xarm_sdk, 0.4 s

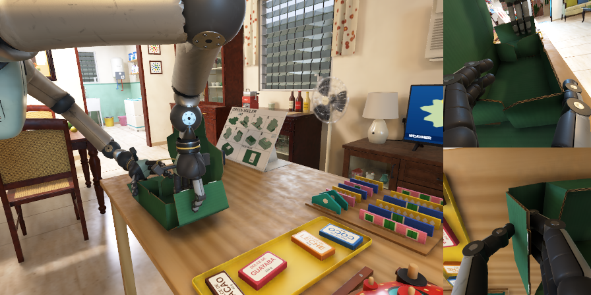R 436 -197 99, 0 -1 -100, -1 100 -1, 0, tips 0 -11 144, 23 4 146, 0 4 147, -23 3 147. L 438 89 82, 12 -99 -12, -94 -8 -32, 103, tips 0 80 143, 23 -42 147, 0 -41 146, -23 -58 145. Base. Camera 151 -751 411, 55 80 -25, 82 -58 -4
right.set_servo_cartesian([436.2, -196.6, 98.8, -179.3, 0.0, -179.4])
right.set_gripper_position(0)
right.move_thumb(0.0, -11.1, 143.6)
right.move_index(23.0, 3.8, 146.2)
right.move_middle(0.0, 3.6, 146.7)
right.move_ring(-23.0, 3.5, 146.9)
left.set_servo_cartesian([437.7, 88.8, 81.8, -110.1, -70.0, -153.9])
left.set_gripper_position(696)
left.move_thumb(0.0, 79.9, 143.1)
left.move_index(23.0, -42.5, 146.5)
left.move_middle(0.0, -41.0, 146.4)
left.move_ring(-23.0, -57.6, 145.2)
base.move(0.0, 0.0, 0.0)

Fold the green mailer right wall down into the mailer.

right.set_servo_cartesian([437.7, -171.1, 111.5, -174.1, -0.1, -179.4])
right.set_gripper_position(1)
right.move_thumb(0.0, 7.9, 134.6)
right.move_index(23.0, -7.8, 140.3)
right.move_middle(0.0, -9.2, 140.3)
right.move_ring(-23.0, -10.6, 139.9)
left.set_servo_cartesian([436.5, 90.6, 71.7, -114.1, -73.0, -149.9])
left.set_gripper_position(672)
left.move_thumb(0.0, 76.0, 145.1)
left.move_index(23.0, -42.8, 146.5)
left.move_middle(0.0, -40.6, 146.5)
left.move_ring(-23.0, -43.5, 146.9)
